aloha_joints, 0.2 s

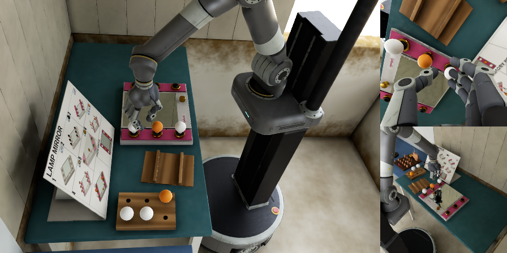R joints -13 25 -19 116 0 48 -39, 538 -32 984, 0 0 -100, 98 21 0, 24, tips 0 -25 176, 30 22 178, 0 23 178, -30 22 178. Torso joints 813. Base. Camera 745 837 1923, -29 -62 -73, -94 31 11
[-0.218, 0.442, -0.334, 2.018, 0.001, 0.829, -0.675, 0.16, 0.000, -0.025, 0.176, 0.030, 0.022, 0.178, 0.000, 0.023, 0.178, -0.030, 0.022, 0.178, 0.813, 0.000, 0.000, 0.000]

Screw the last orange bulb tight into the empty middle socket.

[-0.134, 0.428, -0.227, 2.029, -0.063, 0.811, -1.016, 0.15, 0.000, -0.025, 0.176, 0.030, 0.023, 0.178, 0.000, 0.022, 0.179, -0.030, 0.022, 0.178, 0.813, 0.000, 0.000, 0.000]
